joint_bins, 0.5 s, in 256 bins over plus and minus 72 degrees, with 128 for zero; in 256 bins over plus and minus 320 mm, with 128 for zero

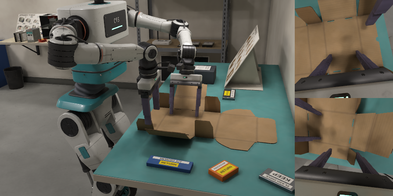R joints 89 59 -99 119 -92 75 -124, 388 -218 870, -1 12 -99, 6 -99 -12, 100. L joints 77 12 -94 81 -96 64 -18, 472 -65 818, 2 -31 -95, -100 -7 0, 100. Torso joints 357. Base. Camera 804 -1227 1379, -37 85 -38, 92 38 -5

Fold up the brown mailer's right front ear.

117 123 132 126 132 107 128 199 128 128 128 128 128 128 128 199 128 128 128 128
